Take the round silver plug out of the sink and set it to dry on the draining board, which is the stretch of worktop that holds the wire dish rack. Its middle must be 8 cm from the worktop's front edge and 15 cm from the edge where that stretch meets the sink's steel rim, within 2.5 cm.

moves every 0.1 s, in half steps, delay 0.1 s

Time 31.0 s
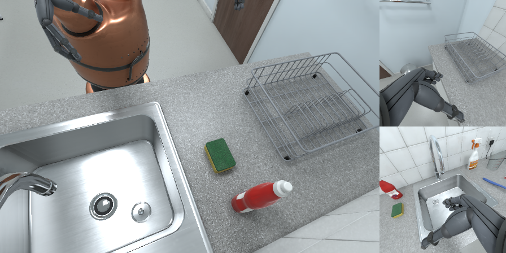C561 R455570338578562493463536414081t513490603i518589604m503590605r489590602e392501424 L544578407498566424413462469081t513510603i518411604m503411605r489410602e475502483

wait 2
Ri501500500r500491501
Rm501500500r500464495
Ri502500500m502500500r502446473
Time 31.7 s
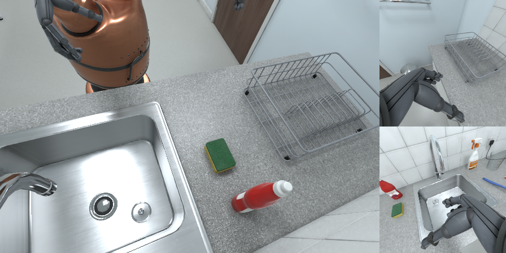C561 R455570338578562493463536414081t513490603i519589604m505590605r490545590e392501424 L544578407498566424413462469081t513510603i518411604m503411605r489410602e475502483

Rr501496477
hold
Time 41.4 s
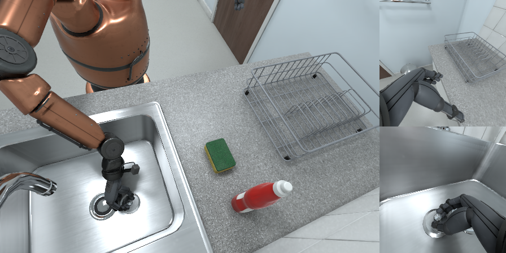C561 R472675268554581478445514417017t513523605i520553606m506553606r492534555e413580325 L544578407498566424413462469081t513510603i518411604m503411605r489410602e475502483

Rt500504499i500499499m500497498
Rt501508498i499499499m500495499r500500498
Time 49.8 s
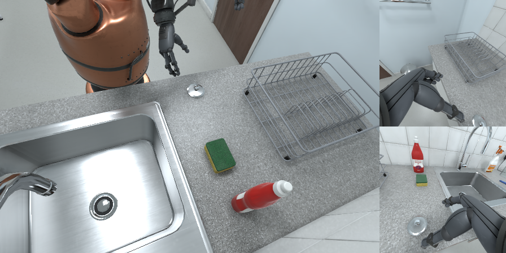C561 R509608368558581491466514407081t513490603i520589604m505590605r492534555e445531349 L544578407498566424413462469081t513510603i518411604m503411605r489410602e475502483

hold
hold
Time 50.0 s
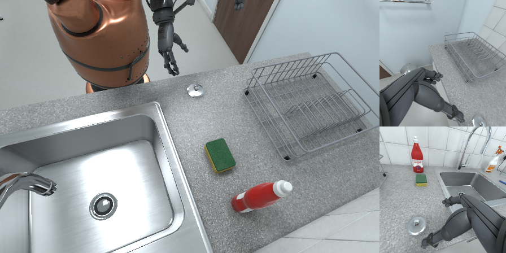C561 R509608368558581491466514407081t513490603i520589604m505590605r492534555e445531349 L545579407498566424413462469081t513510603i518411604m503411605r489410602e475502483

hold
hold
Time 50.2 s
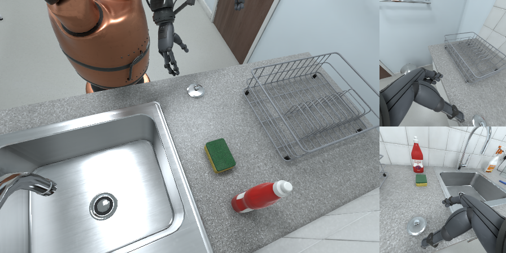C561 R509608368558581491466514407081t513490603i520589604m505590605r492534555e445531349 L544578407498566424413462469081t513510603i518411604m503411605r489410602e475502483

hold
hold
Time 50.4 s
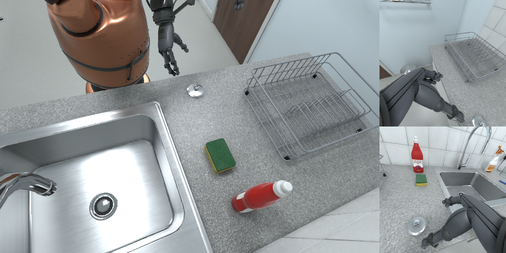C561 R509608368558581491466514407081t513490603i520589604m505590605r492534555e445531349 L544578407498566424413462469081t513510603i518411604m503411605r489410602e475502483

hold
hold
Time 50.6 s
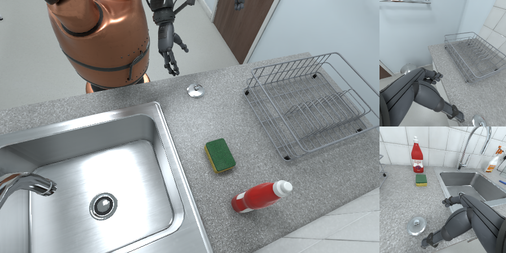C561 R509608368558581491466514407081t513490603i520589604m505590605r492534555e445531349 L544578407498566424413462469081t513510603i518411604m503411605r489410602e475502483

done
